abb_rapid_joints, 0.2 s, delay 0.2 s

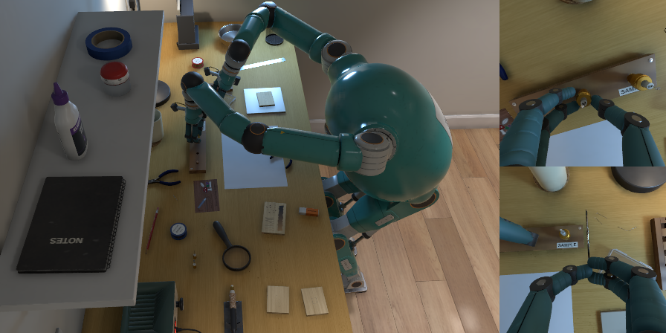R joints 111 79 -61 122 -100 88 -19, 537 -202 95, 38 0 -93, -2 -100 -1, 0, tips 0 4 134, 12 15 135, -12 14 135. L joints 126 19 -69 49 -94 95 -55, 606 -80 48, 0 -1 -100, -39 -92 1, 18, tips 0 19 145, 12 -19 147, -12 -12 147. Torso joints 281. Base. Camera 541 1232 1294, -6 -68 -73, -100 8 1
T_ROB_R: MoveAbsJ [111.1,78.8,-60.8,122.3,-100.3,88.1,-18.6], vmax, fine, tool0;
T_ROB_R: g_MoveTo 0.0;
T_ROB_R: Set_thumb [0.0,4.2,133.7];
T_ROB_R: Set_index [11.5,14.5,134.6];
T_ROB_R: Set_middle [-11.5,13.8,134.6];
T_ROB_L: MoveAbsJ [125.7,18.5,-68.7,48.9,-93.7,95.4,-55.3], vmax, fine, tool0;
T_ROB_L: g_MoveTo 17.6;
T_ROB_L: Set_thumb [0.0,19.4,144.9];
T_ROB_L: Set_index [11.5,-18.7,146.7];
T_ROB_L: Set_middle [-11.5,-11.9,146.5];
Set_torso [280.6];
Set_base [0.0,0.0,0.0];

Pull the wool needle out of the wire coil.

T_ROB_R: MoveAbsJ [111.2,78.7,-60.8,122.3,-100.2,88.1,-18.5], vmax, fine, tool0;
T_ROB_R: Set_thumb [0.0,20.8,119.7];
T_ROB_R: Set_index [11.5,-0.9,125.8];
T_ROB_R: Set_middle [-11.5,-1.2,125.5];
T_ROB_L: MoveAbsJ [125.3,19.1,-68.3,50.4,-94.3,95.7,-3.2], vmax, fine, tool0;
T_ROB_L: g_MoveTo 13.6;
T_ROB_L: Set_thumb [0.0,15.9,143.9];
T_ROB_L: Set_index [11.5,-19.3,146.8];
T_ROB_L: Set_middle [-11.5,-11.8,146.4];
Set_base [0.1,0.1,0.0];
